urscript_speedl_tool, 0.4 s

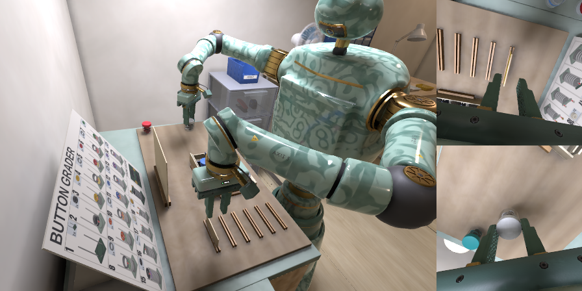R -80 441 845, 0 100 0, -38 0 -93, 37. L 33 422 369, 0 100 0, -92 0 -39, 26. Base. Camera 552, 5 55 83, 100 -9 0

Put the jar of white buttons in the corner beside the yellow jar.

speedl(in_tool([0.208, 0.057, -0.016, 0.00, 0.00, 0.00]), a=5) # right
rq_move(176) # right
speedl(in_tool([0.000, 0.000, 0.000, 0.00, 0.00, 0.00]), a=5) # left
rq_move(195) # left
set_base([0.000, 0.000, 0.000])
